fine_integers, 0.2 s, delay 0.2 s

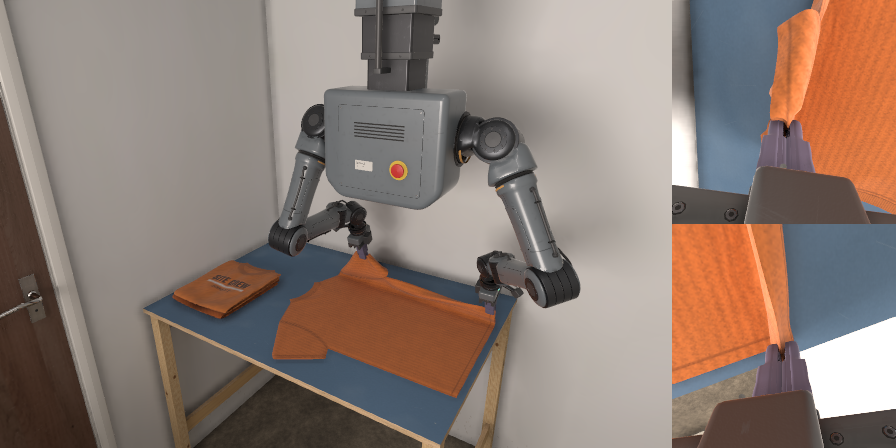R 322 -218 68, 33 0 -94, 94 0 33, 4. L 336 278 141, 34 0 -94, -94 0 -34, 4. Base. Camera -1041 -501 892, 78 51 -37, 54 -84 -1
32242,-21838,6781,20402,20295,3470,427,33618,27823,14054,-20319,20328,-3498,369,0,0,0

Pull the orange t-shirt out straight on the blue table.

29626,-21913,6859,19498,19542,4818,0,27580,27766,14038,-19539,19516,-4846,34,-7,-2,-1
